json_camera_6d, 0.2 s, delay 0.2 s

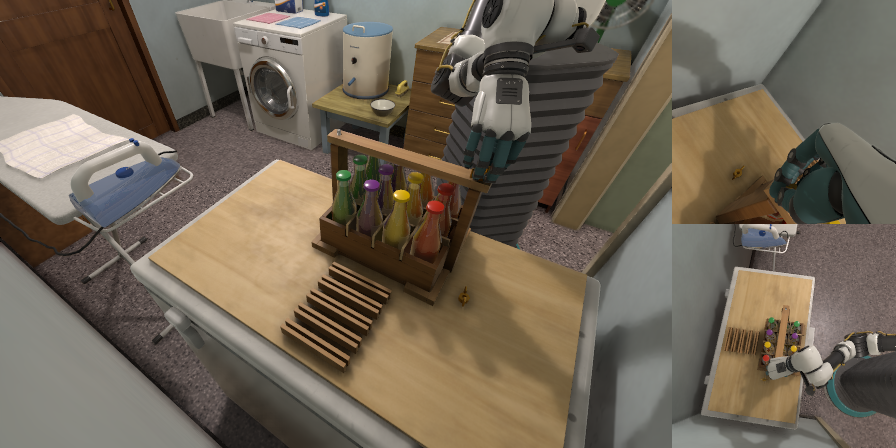R 257 -90 532, 3 72 70, -18 69 -70, 0, tips 10 41 123, 20 40 119, 5 64 126, -13 63 123, -28 56 109. Base. Camera 1425, -3 -71 -70
{"arm": {"position": [0.257, -0.090, 0.532], "rotation": [0.983, 0.110, -0.148, -0.183, 0.689, -0.701], "gripper": 0.000, "thumb": [0.010, 0.041, 0.123], "index": [0.020, 0.040, 0.119], "middle": [0.005, 0.064, 0.126], "ring": [-0.013, 0.063, 0.123], "little": [-0.028, 0.056, 0.109]}, "base": [0.000, 0.000, 0.000]}

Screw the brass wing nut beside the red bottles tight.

{"arm": {"position": [0.257, -0.087, 0.529], "rotation": [0.881, 0.315, -0.354, -0.473, 0.624, -0.622], "gripper": 0.000, "thumb": [0.025, 0.081, 0.099], "index": [0.019, 0.035, 0.116], "middle": [0.005, 0.050, 0.120], "ring": [-0.011, 0.049, 0.118], "little": [-0.028, 0.056, 0.109]}, "base": [0.000, 0.000, 0.000]}
